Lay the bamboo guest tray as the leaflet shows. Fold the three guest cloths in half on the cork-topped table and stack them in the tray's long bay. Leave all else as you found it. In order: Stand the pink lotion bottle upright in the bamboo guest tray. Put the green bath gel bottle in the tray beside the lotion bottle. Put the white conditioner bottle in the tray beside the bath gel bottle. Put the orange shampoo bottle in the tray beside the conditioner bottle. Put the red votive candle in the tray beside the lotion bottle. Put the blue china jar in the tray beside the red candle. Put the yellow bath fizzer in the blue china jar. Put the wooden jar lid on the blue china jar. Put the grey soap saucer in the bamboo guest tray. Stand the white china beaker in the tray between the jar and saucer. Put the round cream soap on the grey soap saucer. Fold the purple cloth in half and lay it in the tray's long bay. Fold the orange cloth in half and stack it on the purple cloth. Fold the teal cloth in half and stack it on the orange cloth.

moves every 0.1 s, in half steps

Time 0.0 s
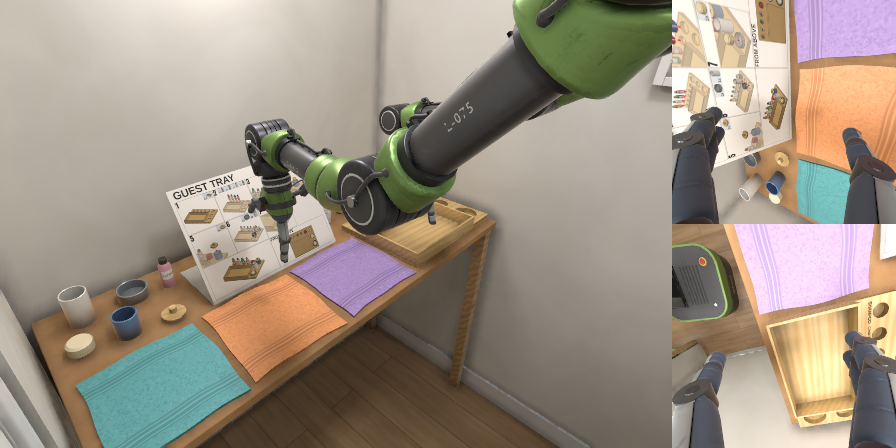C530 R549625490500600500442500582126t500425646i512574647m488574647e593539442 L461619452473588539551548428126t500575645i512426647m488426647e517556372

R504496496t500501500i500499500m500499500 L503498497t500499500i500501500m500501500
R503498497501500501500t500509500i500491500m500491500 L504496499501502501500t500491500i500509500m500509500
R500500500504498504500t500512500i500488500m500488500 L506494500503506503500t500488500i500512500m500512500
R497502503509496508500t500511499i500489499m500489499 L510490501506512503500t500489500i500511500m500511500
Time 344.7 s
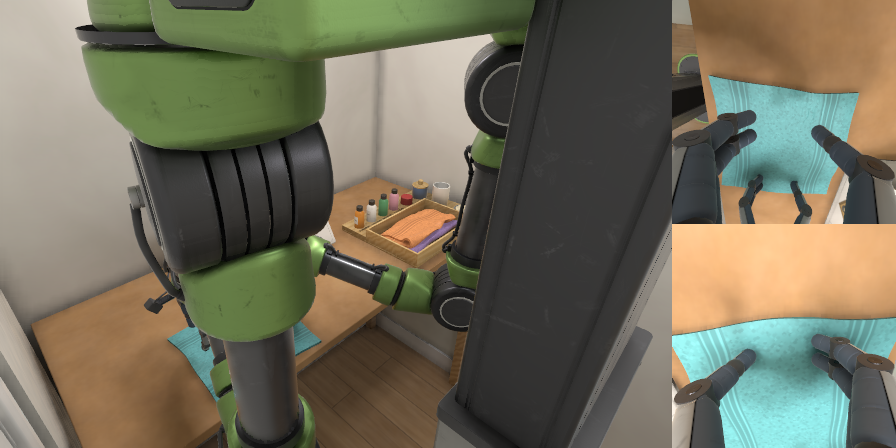C530 R463664432501600499569499428061t500460646i512538647m488538646e557623397 L430647401501600499431501572060t500539645i512462646m488462646e482623319

L503532500
Rt500500499 L503540500
L502546499
L502548499
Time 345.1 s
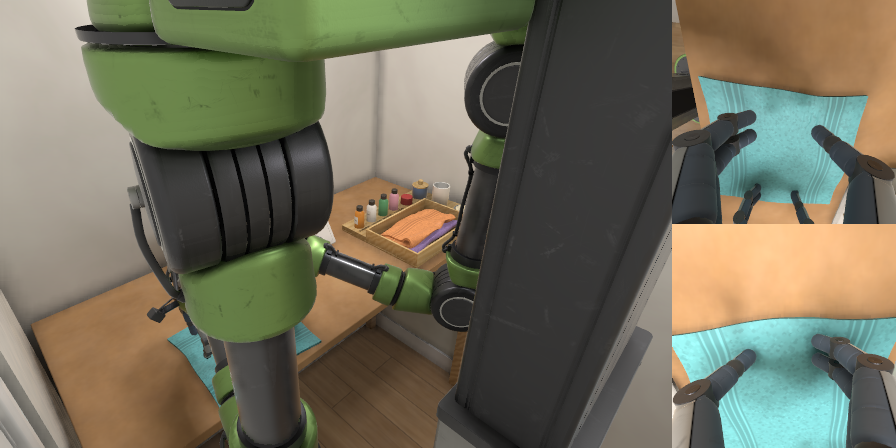C530 R463664432501600499569499428060t500460645i512538647m488538646e557623397 L430653401501600499431501572060t500539645i512462646m488462646e483623317

Ri500502500 L502546499
Rt500500501 L502540499
L502530499
Rm500501501 L502520499
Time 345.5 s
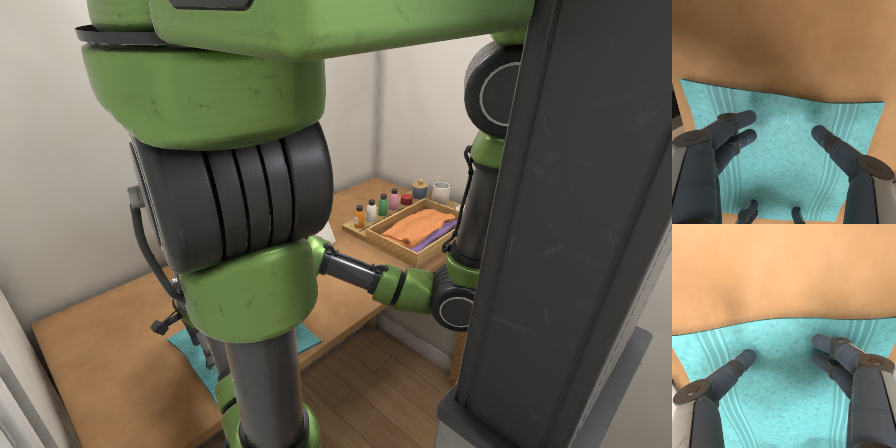C530 R463664432501600499569499427060t500460645i512538646m488538646e557623397 L430660400501600499431501572060t500539645i512462646m488462646e484623315

L503510500
Ri500502501 L503504500
hold
hold
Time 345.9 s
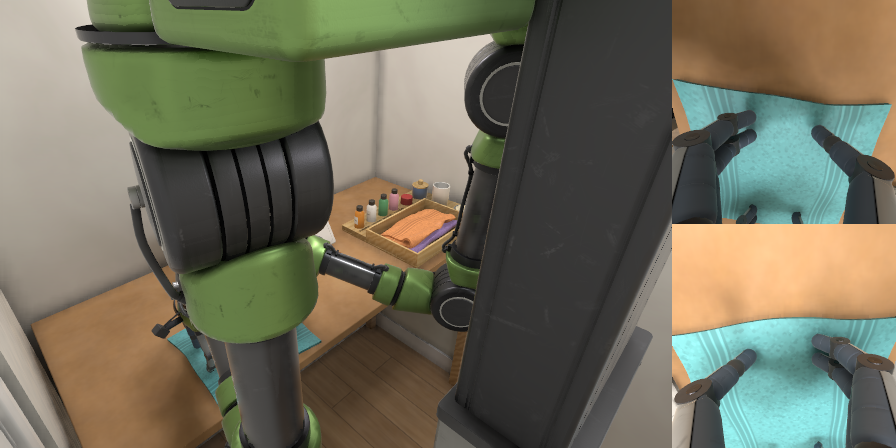C530 R463664432501600499569499428060t500461646i512538647m488538647e557623397 L430662400501600499431501572060t500539645i512462646m488462646e484623315

hold
Rm500501500 L503504500
R506506501 L503510500
L503516500
Ri500502500 L502514499
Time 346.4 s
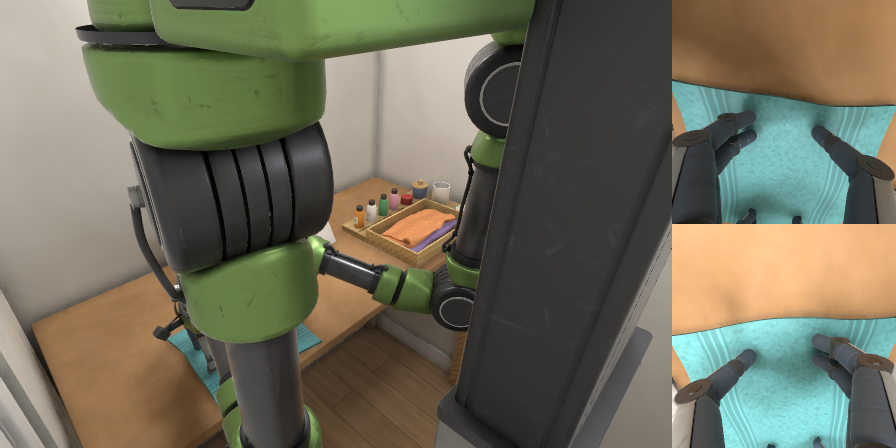C530 R463664432501600499569499428060t500461646i512538647m488538647e557623397 L430664400501600499431501572060t500539645i512462646m488462646e484623315

L502512499
R506508501 L502510499
L502510499
L502508499
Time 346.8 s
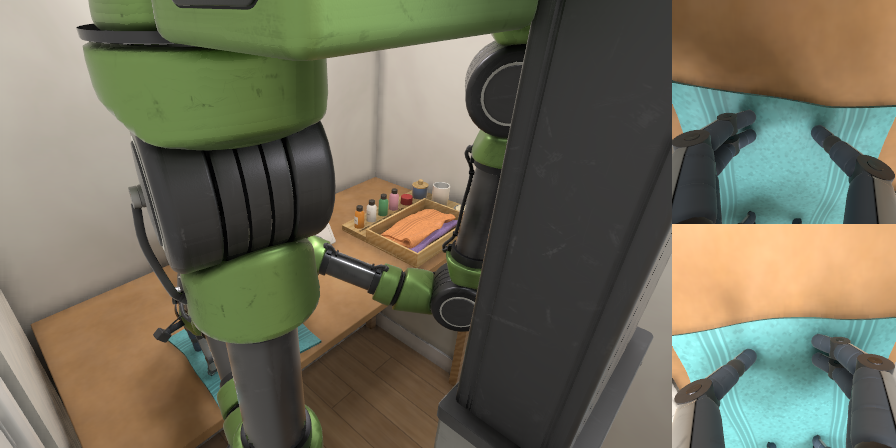C530 R463664432501600499569499428060t500461646i512538647m488538647e557623397 L430664401501600499431501572060t500539645i512461646m488462646e485623315

L502506499t500501501
R506506501 Li500500501m500499501
hold
R506508501t500500499
hold
Lt500502500i500501500
hold
Rm500502500
Rt500500501 Lm500499500
Ri500503501
Rt500504501i500497501m500497501 L502506499500500500500t500497500i500505500m500504500
R504508499t500505500i500495500m500495500 Lt500495500m500505500
